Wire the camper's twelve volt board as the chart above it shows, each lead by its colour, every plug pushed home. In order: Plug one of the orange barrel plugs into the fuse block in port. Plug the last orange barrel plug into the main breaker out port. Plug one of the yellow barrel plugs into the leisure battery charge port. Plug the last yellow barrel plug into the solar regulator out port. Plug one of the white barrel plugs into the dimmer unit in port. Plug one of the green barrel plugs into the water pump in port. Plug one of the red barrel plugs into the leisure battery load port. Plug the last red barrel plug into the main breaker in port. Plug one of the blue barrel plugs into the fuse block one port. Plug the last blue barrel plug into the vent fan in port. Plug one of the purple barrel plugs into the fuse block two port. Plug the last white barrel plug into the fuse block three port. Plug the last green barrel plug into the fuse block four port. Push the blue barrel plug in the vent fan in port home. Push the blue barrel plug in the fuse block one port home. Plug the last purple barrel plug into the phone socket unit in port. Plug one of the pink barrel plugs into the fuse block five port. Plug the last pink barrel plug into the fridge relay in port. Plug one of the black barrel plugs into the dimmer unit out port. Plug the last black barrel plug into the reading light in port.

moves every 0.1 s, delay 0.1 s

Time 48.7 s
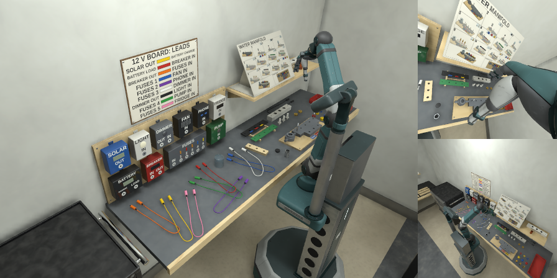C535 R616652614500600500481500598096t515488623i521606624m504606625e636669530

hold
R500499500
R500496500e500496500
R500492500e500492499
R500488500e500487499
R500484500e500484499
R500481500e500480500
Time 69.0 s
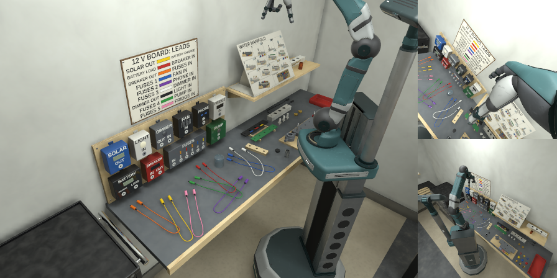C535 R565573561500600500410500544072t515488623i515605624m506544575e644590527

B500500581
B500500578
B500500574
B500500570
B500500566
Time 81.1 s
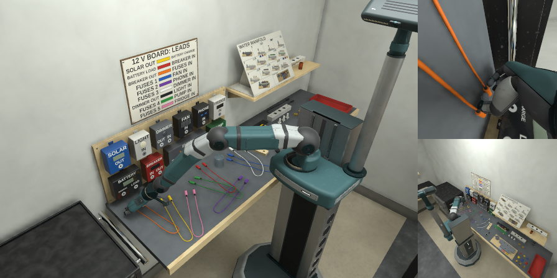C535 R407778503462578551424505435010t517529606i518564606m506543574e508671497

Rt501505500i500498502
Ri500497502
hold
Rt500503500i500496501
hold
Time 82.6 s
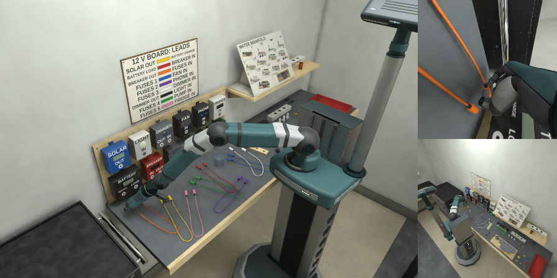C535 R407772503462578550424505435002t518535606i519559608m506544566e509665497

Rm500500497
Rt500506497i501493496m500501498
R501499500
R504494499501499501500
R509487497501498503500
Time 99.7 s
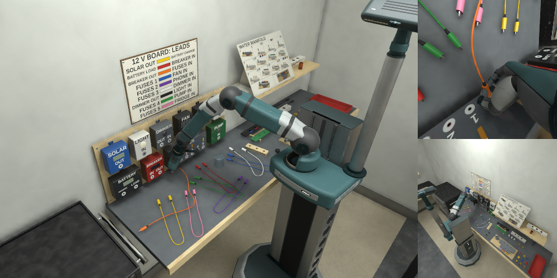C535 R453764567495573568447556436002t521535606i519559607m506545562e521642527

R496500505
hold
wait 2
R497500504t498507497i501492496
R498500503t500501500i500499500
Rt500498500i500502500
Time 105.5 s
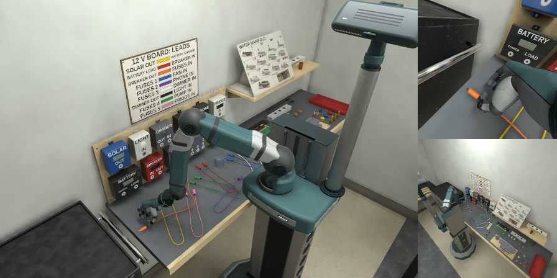C535 R427772474466586461427503569009t518530606i518565607m506544574e483641475

R500502496494505502500
hold
R500500500500500500500
hold
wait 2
R496501496
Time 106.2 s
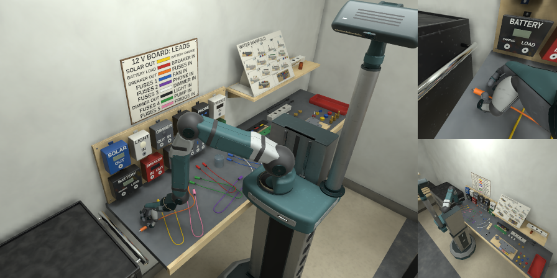C535 R427772473463583458431505572009t518530606i518565607m506544574e483642475

R491503492500498500500
R485507487500497500500
R482510484500497500500
R489511490500498500500
R500510499
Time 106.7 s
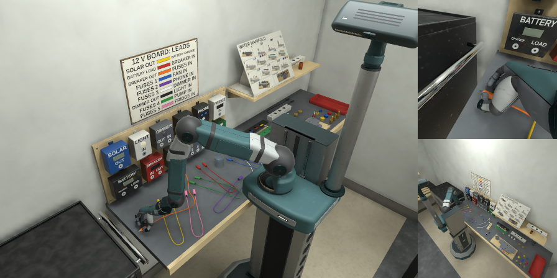C535 R421776468465583456428506569009t518530606i518565607m506544574e481647471

R509506507500502500500
R513503511500503500500
R511505509
R505507505
R502505502
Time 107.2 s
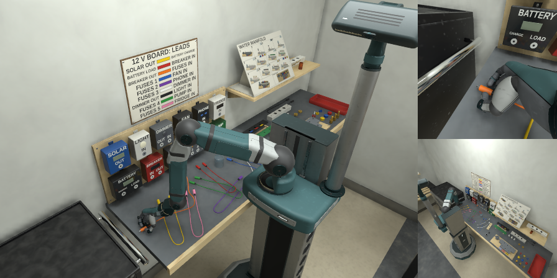C535 R425779471463583457429505571009t518530606i518564606m506544574e480649474

Ri499501501
Ri499501502
Ri499502502
Ri499502503
Ri499503503
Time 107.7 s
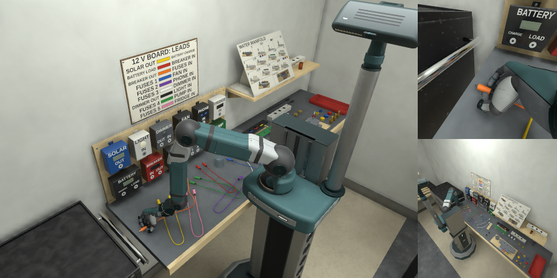C535 R425779472463583458429505571009t518530606i518563606m506544574e480649474

Rt500505500i500497502
Ri500496501
Ri500496501
Rt500501500i500496501
Rt500500498i500498499
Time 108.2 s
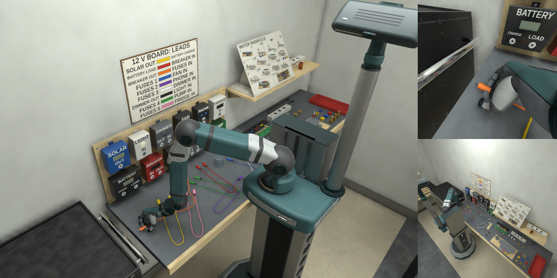C535 R425779472463583458429505571003t518533607i519560607m506544574e480649474

Rt500507496i501493497m500500497
Rt501513493i502489494
Rt501514493i502489494m500500497
R501502499t502514494i502487494m500500497
R500496499m500500497
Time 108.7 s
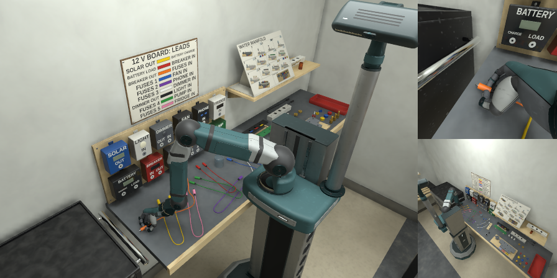C535 R425779472463583458430505571001t517535605i519558606m506544570e480649474

R500488499m500500497
R500483499t502512494i501488493m500500497
R500483499t501508496i499492495m500500497
R500489499t502505497i497495496m500500497
Rm500500497
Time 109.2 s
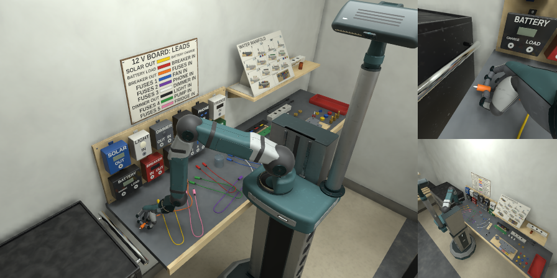C535 R426772472464583457430505571001t516535606i520558607m506544565e483643474

Ri499495497
Rm500501498
hold
hold
R500497505500501500500
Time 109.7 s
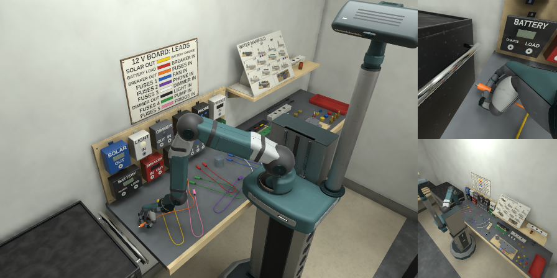C535 R426772472464583457429505571002t518535606i518558607m506545563e483642474

R501493512500503500500
R503487522500505500500
R504482530500507500500
R504478535500508500500
R505478538500508500500
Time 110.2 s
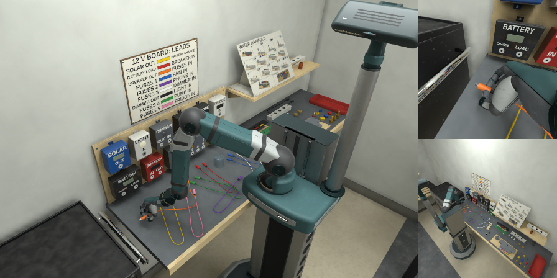C535 R427765484460583461437506577002t518535606i518558607m506545562e487636480

R507479541498511500500
R509482544494515499500
R513490546486523498500i501494497
R516498547479530498500
R518504545476534498500
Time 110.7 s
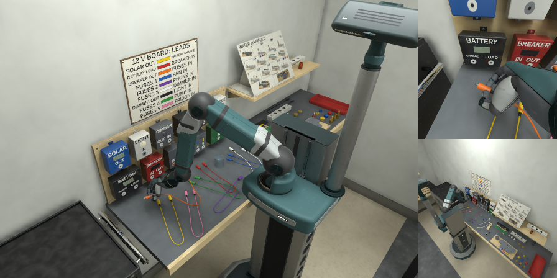C535 R431758504450578462461519590002t518534606i518558607m506545562e494628491

R519507542476536498500t502508496i502493496
R520508541477537498500t502510496i502491496
R520508541478537498500t502511495i502490495
R518508541479537499500t502512494i502488493
R516509541481536499500t502513493i502487491
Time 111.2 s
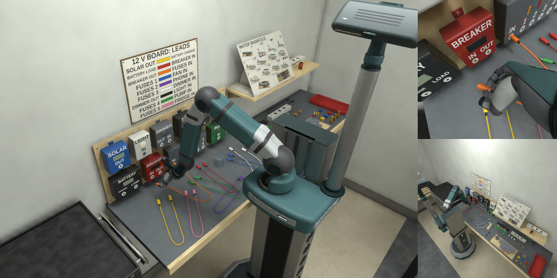C535 R441761527426563475527561575001t518535606i522558608m506545562e499629501

R508509539485530499500i499486491
R500508534490521499500t503515492i498485491
R494506525495511499500i501486492
R493504515498504499500
R496502507500501500500t503513494i501487493
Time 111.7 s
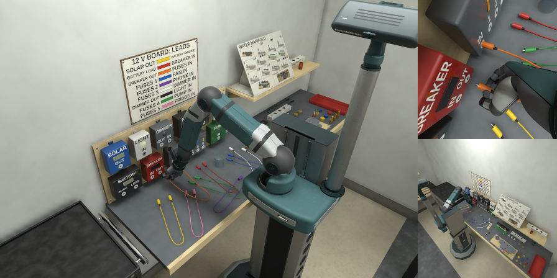C535 R441765542422561490549571551001t517535606i520558607m506545562e499634508

Rt503509496i500491495
R501500501t503506497i499493496
hold
Ri499493496
Rt502507497
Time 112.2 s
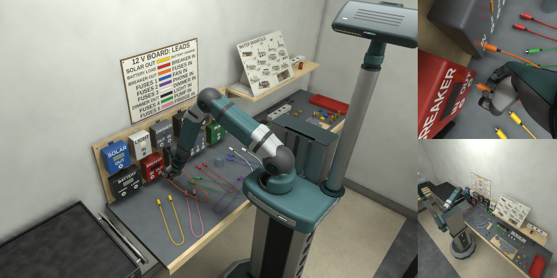C535 R440765543421561491549571551002t519534606i519558607m506545562e499634508

hold
hold
R499500501499499497500
R497500502498498495500
R496500503497498494500
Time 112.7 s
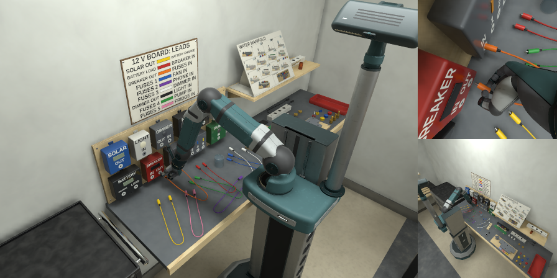C535 R440765543423563489550570551002t519534606i518557607m506545562e499635508

R496499503498498495500
R496499504499498497500
R496499504
R496500504
R495499504t501508497
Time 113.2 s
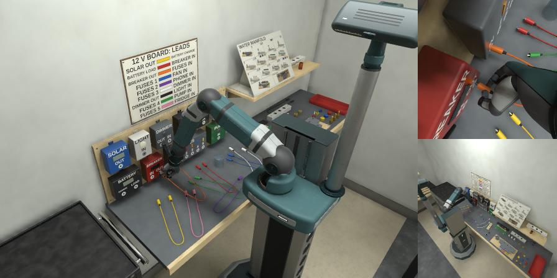C535 R438765545427567485553568550002t519534606i518557607m506545562e499636509

Rt501510496i501492495
Rt502511496i502490495
Rt503512494i502489494
Rt503514494i502488493
Rt503515493i503486492
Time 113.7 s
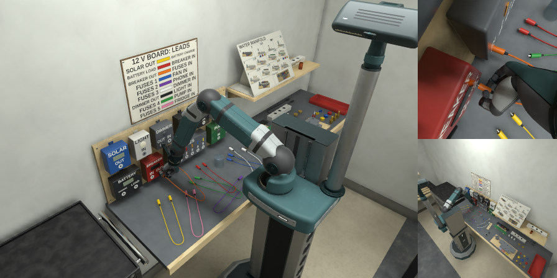C535 R438765545427567485553568550001t518535606i520558607m506545562e499636509

Ri501485491
R497498502500500500500i499484489
R498499501i502485490
hold
hold
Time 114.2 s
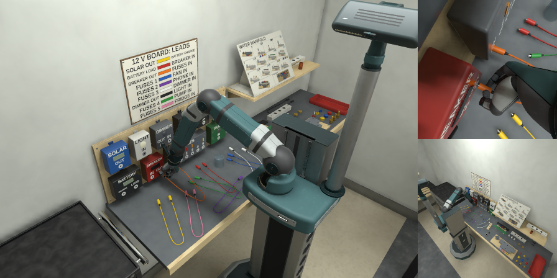C535 R437765545427567485553568550001t517536606i518558608m506545562e499636509

R498500501501502503500
R498499502502505505500
R497499503502505506500
R495499504501505505500
R493498505501503503500
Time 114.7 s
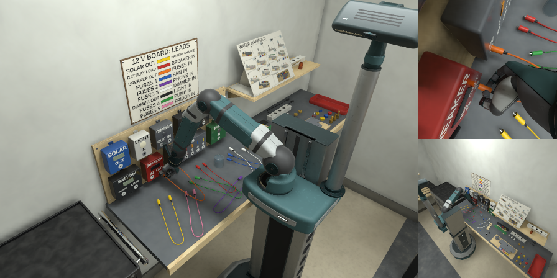C535 R437765546422562491551571548001t516536606i518558608m506545562e499636509

R492498506
hold
R493498506
Rt504514492i503486492
hold
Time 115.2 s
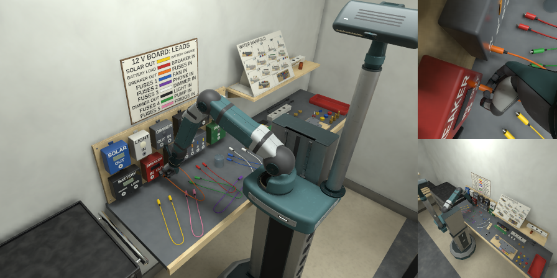C535 R436765546422562492551571548001t515536606i518558608m506545562e499637509

hold
R492498505
R492497506
R492497506
hold
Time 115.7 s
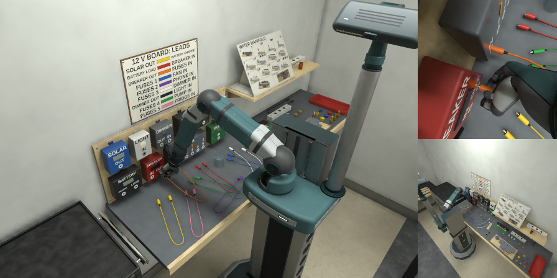C535 R436765547421561493551571548001t515536606i518558608m506545562e499637509

hold
hold
Rt502507496i501492496
R495499502t499500500i500499500
R496499501t500498501i500502500
R498498500t501496501i500504500
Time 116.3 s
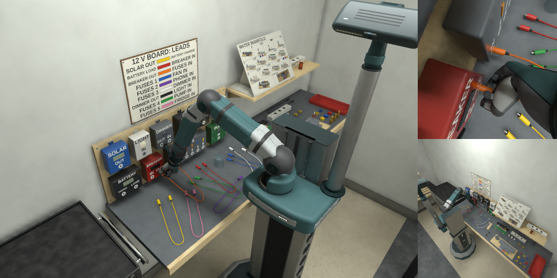C535 R436764548421561493551571548002t514535605i518559608m506545562e499636509

R502496501t502494500i500505499m500499503
R507493501500501500500t502495501i499505500m500499507
R515487498500502501500t502498500i499503500m500498507
R521484494500502500500m500500506
R525483488m500500505
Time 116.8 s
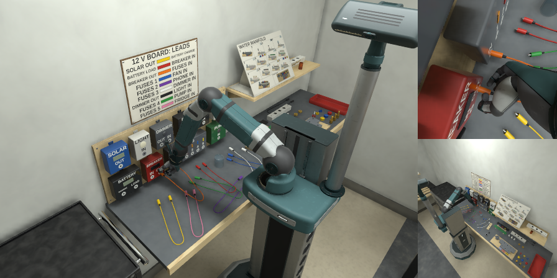C535 R440760547421561494551572547010t517529606i517565608m506543569e502630508

R524484484i500499500
R518488485502496499500
R511493488505490499500m500500501
R505498491509481497500
R501501491512473496500
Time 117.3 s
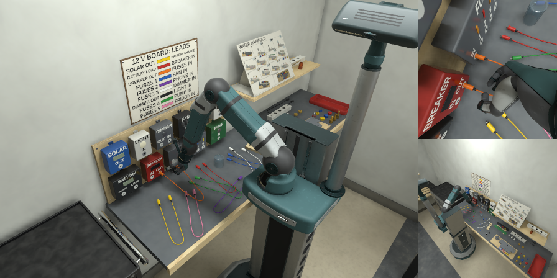C535 R449754540423563487545567559010t517529606i518565608m507543574e507623505

R499502490516467495500
R500502489518463494500
R499502488520462493500
R498502488521461493500
R499502488522462492500
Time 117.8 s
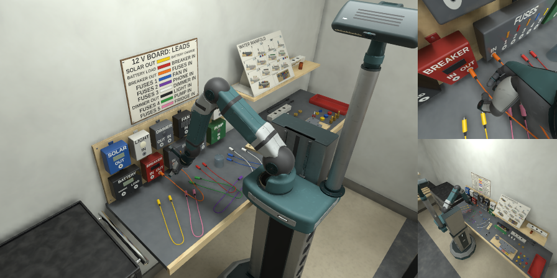C535 R450756534448579468499537593010t517529606i518565608m507543574e506623505

R499501488522462492500
R498501488523463492500
R498501487523463492500
R498502487524463491500
R497503487524464492500
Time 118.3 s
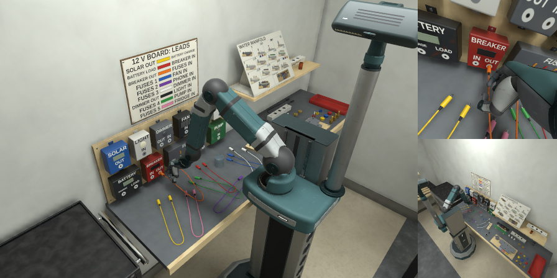C535 R451757528482597482440504580010t517529606i518565608m507543574e504623502

R497505487525465492500
R498506486525465492500
R499508487526465491500
R498511487527465492500
R498514486527466492500
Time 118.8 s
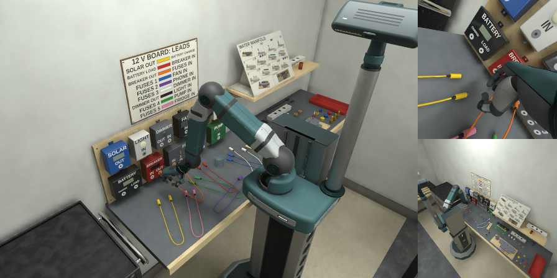C535 R451761524496598518405491531010t517529606i518565608m507543574e499626498

R498517486527467492500
R499519487526470493500
R499520489523475495500
R499516492517482497500
R500510495511489498500
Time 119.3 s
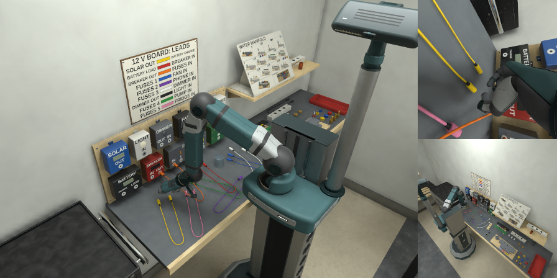C535 R450769519488581557403502476010t517529606i518564608m507543574e491637496

R500505498505495499500
hold
hold
hold
R501503498
R503508497
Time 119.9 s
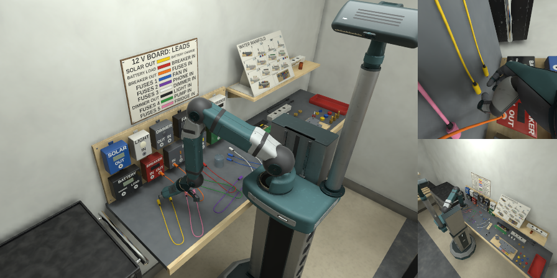C535 R449771519484578561405505470010t517529606i518564608m507543574e490639496

R503513497
R502515498
R501514499
R500511499
hold
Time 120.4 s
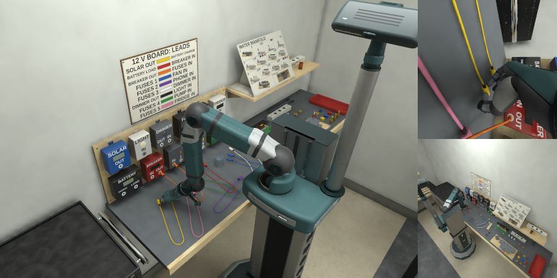C535 R450778518484578561405504470009t517529606i518564607m507543574e488645496

R501503499500499499500i500501501
hold
hold
Rt500505500i500497501
Ri500496501
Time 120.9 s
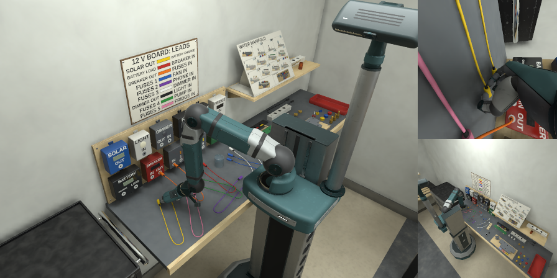C535 R450778518484578561405505469006t517531606i518563607m507543574e488645496

hold
Rt501502500i501496501
Rt501502500i501496500
Rt500498500i500495500
R503504501500500499500t500500499i500498499
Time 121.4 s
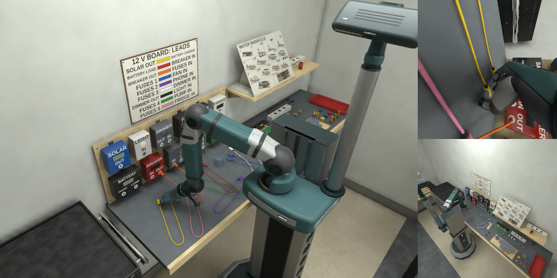C535 R450778518484578561405505469003t517534606i518560607m507543574e488645496

Rt501507496i501493497m500500498
Rt502514493i502489494m500500497
R502503500t502513493i503487493m500500497
R502502500t502514493i503486493m500500497
R503497500t501514493m500500497
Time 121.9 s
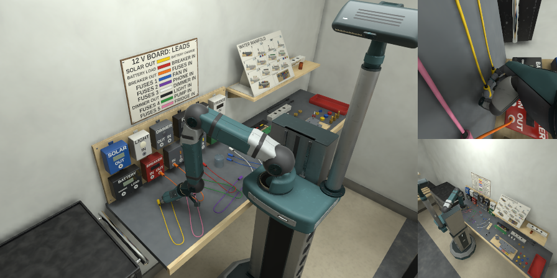C535 R449777518484578561405504469001t518535605i523558606m507543570e488645496

R504492500m500500497
R502487501m500500497
R500484502t503510495i494490494m500500497
R501489501t504505498i494494496m500500497
Rt504502499i496494496m500500497
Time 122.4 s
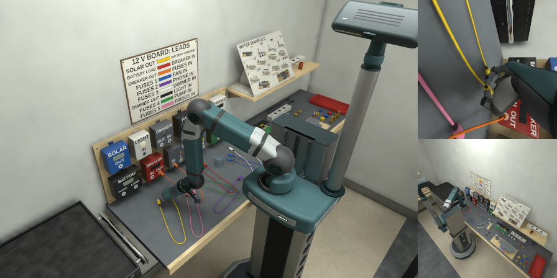C535 R450771518484578561405505469001t517535605i519559608m507543565e490638495

Rm500501498
Rt501505498
Rm500501499
hold
hold
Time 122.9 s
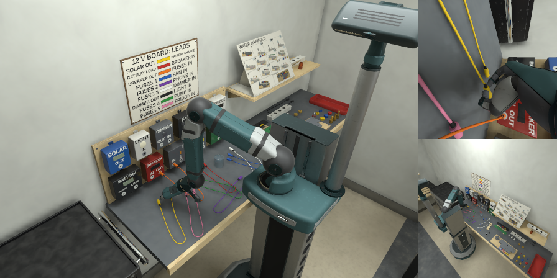C535 R450771518485578561405505469002t518534606i519558607m507545563e490638495

hold
R495496498500498498500t499506497
R488492495501496496500
R475487490502492492500
R462485486502487488500
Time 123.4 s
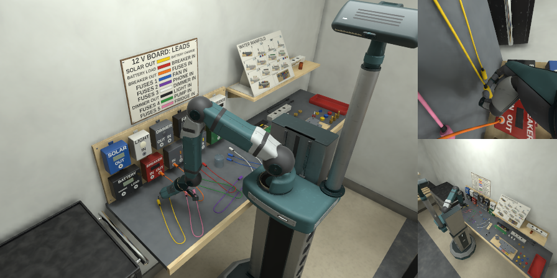C535 R445768516485578561408512463002t517534606i519558607m507545563e491635492

R449486481503483483500
R440488477503480480500t500508496i502492496
R436492474503479480500t500509495i502491495
R438495476503480481500t500511494i501489494
R448498486502485485500t501512494i501488493
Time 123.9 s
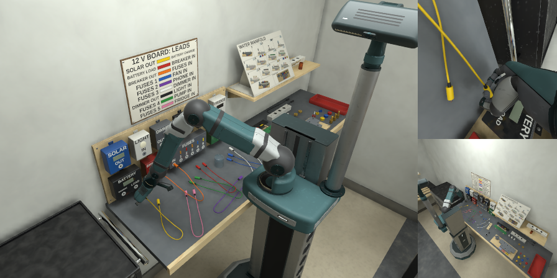C535 R415763506490578562435542437002t516535605i519558607m507545563e486637482

R459501497501492490500t501513493i502487492
R473503504500497495500t502513493
R484503506t502514493i501486492
R493502504
Rt503510496i501489493
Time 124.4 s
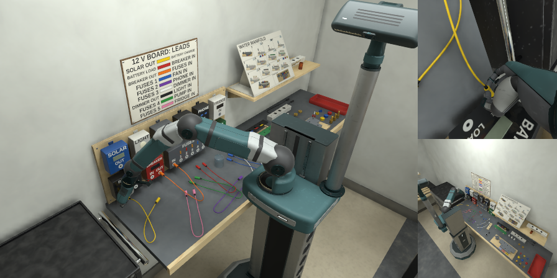C535 R402764507494579561444548432001t514536605i518558608m507545563e482648482

Rt503505498i502492495m500501499
Rt503505499i502492496
Rt502505499
Rt501506498
hold
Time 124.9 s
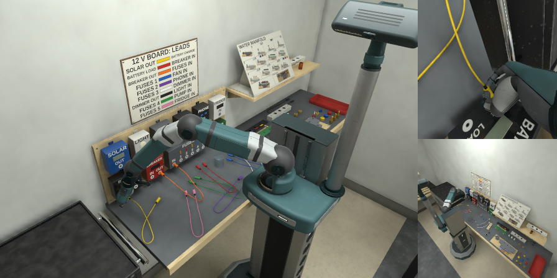C535 R402764507493579562444548433002t515535606i519558608m507546562e482648482

hold
hold
hold
hold
R500500501499503502500
R499500501498506503500
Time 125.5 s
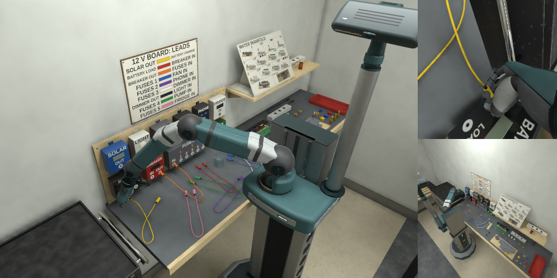C535 R402764507494579561442547433002t515535606i519558608m507546562e482648482

R499500501497508505500
R499500501497509505500
R499500502497509505500
R499500502497508505500
R498500503498505503500
